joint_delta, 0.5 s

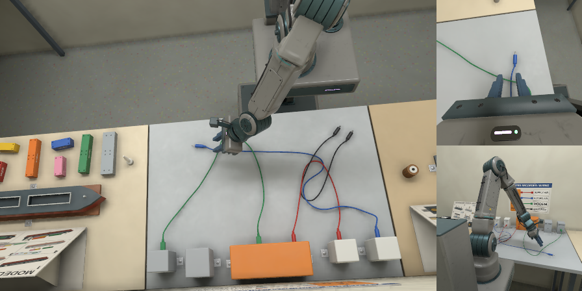R joints -5 25 -35 135 119 -20 124, 369 -275 73, -3 -56 -83, -100 3 1, 28. Torso joints 530. Base. Camera 770 -170 1155, -34 -9 -94, 3 99 -10

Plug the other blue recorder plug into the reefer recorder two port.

R544570488478517537533500 B500500500
